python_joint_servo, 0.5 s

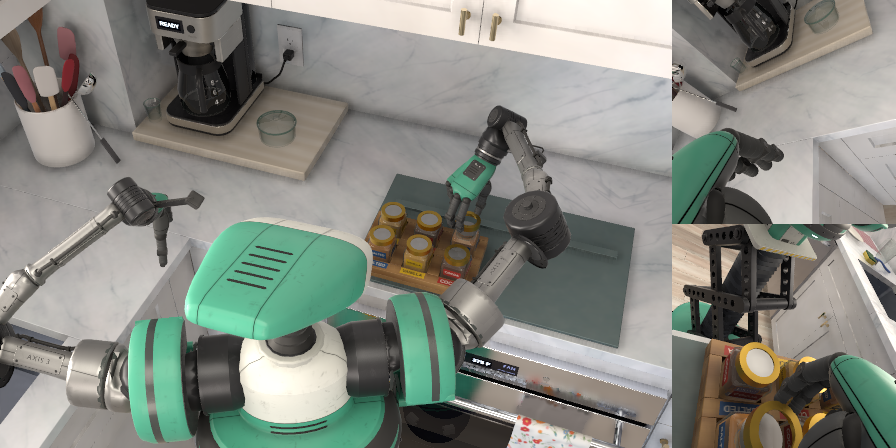R joints -53 128 45 58 147 -106 -125, 476 -400 118, -1 1 -100, -58 82 1, 48, tips 15 16 124, 24 79 125, 6 78 125, -10 43 56, -22 42 51. L joints 112 78 -71 135 85 -92 57, 392 228 222, 0 0 -100, -100 0 0, 96, tips 15 12 123, 21 -106 124, 4 -106 125, -13 -107 122, -28 -104 102. Torso joints 251. Base. Camera -659 -8 1258, 71 -7 -70, -11 -99 -2
right.servo_j([-0.918, 2.236, 0.778, 1.020, 2.558, -1.851, -2.185])
right.gripper.move(0.048)
right.move_thumb(0.015, 0.016, 0.124)
right.move_index(0.024, 0.079, 0.125)
right.move_middle(0.006, 0.078, 0.125)
right.move_ring(-0.010, 0.043, 0.056)
right.move_little(-0.022, 0.042, 0.051)
left.servo_j([1.949, 1.355, -1.234, 2.358, 1.487, -1.600, 0.989])
left.gripper.move(0.096)
left.move_thumb(0.015, 0.012, 0.123)
left.move_index(0.021, -0.106, 0.124)
left.move_middle(0.004, -0.106, 0.125)
left.move_ring(-0.013, -0.107, 0.122)
left.move_little(-0.028, -0.104, 0.102)
torso.move(0.251)
base.move(0.000, 0.000, 0.000)

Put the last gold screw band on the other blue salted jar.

right.servo_j([-0.943, 2.218, 0.772, 1.053, 2.549, -1.792, -2.183])
right.gripper.move(0.033)
right.move_thumb(0.015, 0.026, 0.123)
right.move_index(0.023, 0.075, 0.125)
right.move_middle(0.006, 0.074, 0.124)
left.servo_j([1.949, 1.353, -1.235, 2.357, 1.486, -1.600, 0.989])
